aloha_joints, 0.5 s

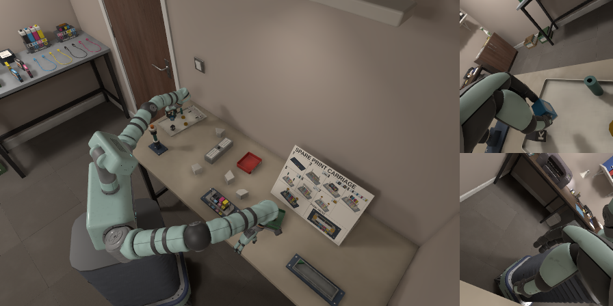R joints 119 50 -127 61 -98 140 -53, 522 -307 181, 0 0 -100, -96 -30 0, 63, tips 13 2 105, 18 77 106, 3 77 105. L joints 84 81 -120 37 -109 118 -85, 354 708 72, 0 0 -100, 98 -19 0, 11, tips 13 -21 104, 13 -54 105, 6 -37 58. Torso joints 224. Base. Camera 330 -782 1314, 18 65 -74, 96 -28 -1
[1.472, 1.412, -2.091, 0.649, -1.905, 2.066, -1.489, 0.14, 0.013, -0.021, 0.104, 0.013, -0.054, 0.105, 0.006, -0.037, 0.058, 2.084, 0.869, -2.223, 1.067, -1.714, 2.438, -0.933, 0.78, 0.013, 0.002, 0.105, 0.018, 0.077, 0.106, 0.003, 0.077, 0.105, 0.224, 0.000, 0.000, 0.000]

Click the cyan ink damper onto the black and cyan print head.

[1.900, 1.555, -2.200, 1.093, -2.125, 2.405, -1.270, 0.00, 0.014, -0.034, 0.101, 0.015, -0.044, 0.102, 0.006, -0.037, 0.054, 2.083, 0.867, -2.224, 1.063, -1.714, 2.439, -0.935, 0.78, 0.013, 0.001, 0.105, 0.018, 0.077, 0.105, 0.003, 0.077, 0.105, 0.224, 0.000, 0.000, 0.000]
